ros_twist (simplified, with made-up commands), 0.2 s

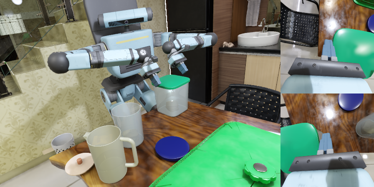R 568 -163 214, 61 5 -79, 7 -100 0, 0. L 544 64 216, 66 5 -75, 8 -100 0, 0. Camera 1262 -700 539, -79 48 -39, 57 81 -13

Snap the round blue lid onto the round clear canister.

right_twist: {linear: {x: 0.126, y: -0.096, z: 0.019}, angular: {x: 0.05, y: 0.05, z: -0.40}}
right_gripper: {position: 0.000}
left_twist: {linear: {x: 0.130, y: -0.040, z: 0.070}, angular: {x: 0.01, y: -0.04, z: -0.28}}
left_gripper: {position: 0.000}
